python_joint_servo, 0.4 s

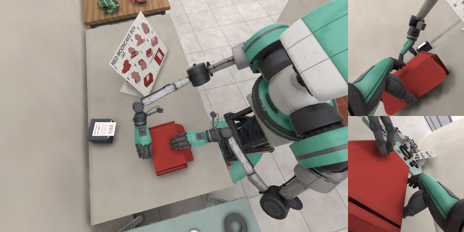R joints 65 11 -43 44 92 -70 -88, 634 -15 836, 18 30 -94, -8 96 29, 84, tips 15 -3 124, 21 97 125, 4 97 125, -12 98 122, -28 97 106. L joints 30 30 -69 123 -39 -74 74, 457 -1 851, 61 -5 -79, -79 7 -61, 96, tips 15 12 123, 21 -106 124, 4 -106 125, -13 -107 121, -28 -104 102. Torso joints 232. Base. Camera 518 201 1639, -7 -40 -91, -97 23 -3
right.servo_j([1.141, 0.198, -0.742, 0.771, 1.610, -1.217, -1.536])
right.gripper.move(0.084)
right.move_thumb(0.015, -0.003, 0.124)
right.move_index(0.021, 0.097, 0.125)
right.move_middle(0.004, 0.097, 0.125)
right.move_ring(-0.012, 0.098, 0.122)
right.move_little(-0.028, 0.097, 0.106)
left.servo_j([0.522, 0.524, -1.203, 2.140, -0.675, -1.295, 1.284])
left.gripper.move(0.096)
left.move_thumb(0.015, 0.012, 0.123)
left.move_index(0.021, -0.106, 0.124)
left.move_middle(0.004, -0.106, 0.125)
left.move_ring(-0.013, -0.107, 0.121)
left.move_little(-0.028, -0.104, 0.102)
torso.move(0.232)
base.move(0.000, 0.000, 0.000)

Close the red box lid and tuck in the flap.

right.servo_j([1.142, 0.198, -0.742, 0.770, 1.610, -1.218, -1.538])
right.gripper.move(0.085)
right.move_ring(-0.012, 0.097, 0.122)
left.servo_j([0.516, 0.524, -1.204, 2.106, -0.686, -1.268, 1.307])
left.move_little(-0.029, -0.105, 0.102)
